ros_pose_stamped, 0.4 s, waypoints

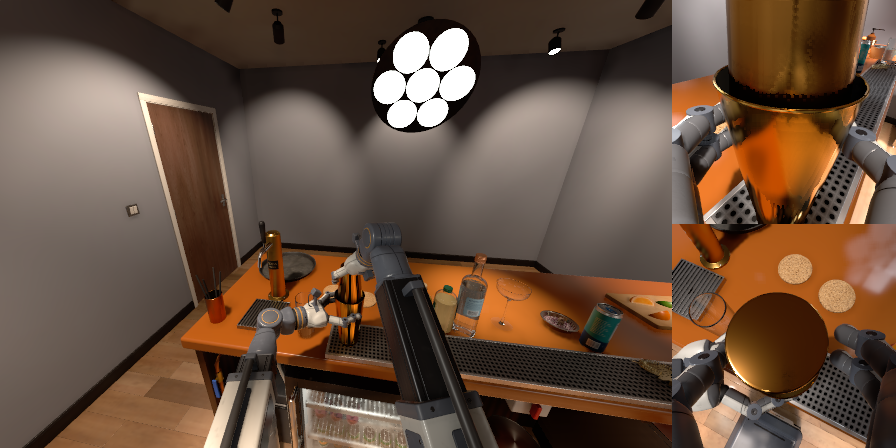R 627 61 243, 55 29 -79, 47 -88 1, 82, tips 0 -51 145, 12 49 147, -12 47 146. L 628 70 136, 60 -79 -13, -80 -60 0, 78, tips 0 51 145, 12 -46 146, -12 -44 147. Camera 54 16 623, 93 15 -34, 16 -99 0
right_pose: {position: {x: 0.6267, y: 0.0615, z: 0.2433}, orientation: {x: -0.916, y: -0.231, z: -0.318, w: 0.076}}
right_gripper: {position: 0.0824}
right_thumb: {thumb_x: 0.0000, thumb_y: -0.0515, thumb_z: 0.1453}
right_index: {index_x: 0.0115, index_y: 0.0490, index_z: 0.1466}
right_middle: {middle_x: -0.0115, middle_y: 0.0470, middle_z: 0.1464}
left_pose: {position: {x: 0.6283, y: 0.0705, z: 0.1355}, orientation: {x: 0.673, y: -0.338, z: 0.589, w: 0.292}}
left_gripper: {position: 0.0784}
left_thumb: {thumb_x: 0.0000, thumb_y: 0.0506, thumb_z: 0.1452}
left_index: {index_x: 0.0115, index_y: -0.0457, index_z: 0.1464}
left_middle: {middle_x: -0.0115, middle_y: -0.0442, middle_z: 0.1465}

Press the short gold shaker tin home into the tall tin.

right_pose: {position: {x: 0.6267, y: 0.0615, z: 0.2593}, orientation: {x: -0.915, y: -0.237, z: -0.317, w: 0.080}}
right_gripper: {position: 0.0703}
right_thumb: {thumb_x: 0.0000, thumb_y: -0.0459, thumb_z: 0.1453}
right_index: {index_x: 0.0115, index_y: 0.0413, index_z: 0.1466}
right_middle: {middle_x: -0.0115, middle_y: 0.0390, middle_z: 0.1463}
left_pose: {position: {x: 0.6287, y: 0.0700, z: 0.1355}, orientation: {x: 0.676, y: -0.339, z: 0.587, w: 0.290}}
left_gripper: {position: 0.0640}
left_thumb: {thumb_x: 0.0000, thumb_y: 0.0202, thumb_z: 0.1413}
left_index: {index_x: 0.0115, index_y: -0.0207, index_z: 0.1434}
left_middle: {middle_x: -0.0115, middle_y: -0.0202, middle_z: 0.1434}
